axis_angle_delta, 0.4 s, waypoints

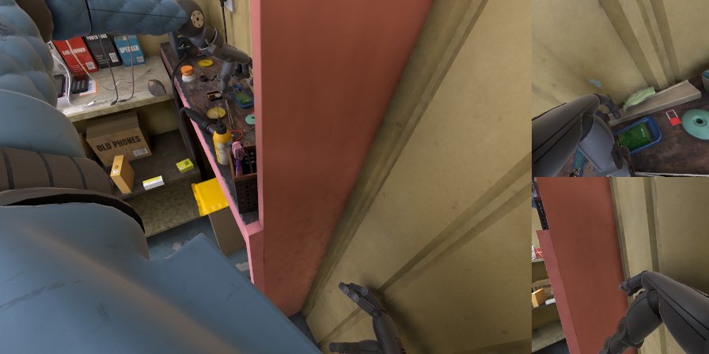R 302 18 791, -13 79 -60, 88 37 31, 96, tips 17 -13 122, 29 106 123, 6 107 125, -18 107 121. L 537 558 1014, 1 -2 -100, -99 12 -1, 31, tips 17 -16 108, 27 -83 109, 6 -44 74, -13 -40 66. Camera 106 55 1386, 48 45 -76, 68 -73 0

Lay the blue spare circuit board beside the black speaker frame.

right position: -0.1 0.0 0.0; rotation: 0.40 -0.89 0.22 0.1
left position: 0.4 2.1 1.4; rotation: -0.20 -0.09 0.98 15.1; gripper: 2.9; thumb: 0.0 0.0 0.0; index: 0.0 0.5 0.0; middle: 0.0 0.0 0.0; ring: 0.0 0.0 0.1
